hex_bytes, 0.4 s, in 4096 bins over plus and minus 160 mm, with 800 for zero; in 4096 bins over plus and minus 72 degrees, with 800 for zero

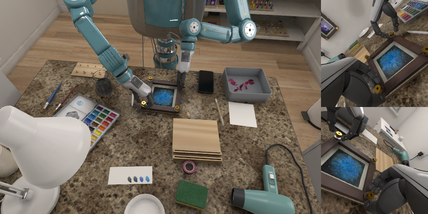R -73 621 494, -1 100 0, 89 1 -45, 24, tips 15 27 124, 24 66 125, 6 66 125. L 91 621 624, -1 100 1, 11 -1 99, 24, tips 15 -27 125, 24 -66 126, 7 -67 126. Base. Camera 672, 0 80 60, 100 0 0

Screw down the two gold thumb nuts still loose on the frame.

8038038007F580862DC0C8008008008008008008008008008108027F880580663DBE6800800800800800800800800800800800800
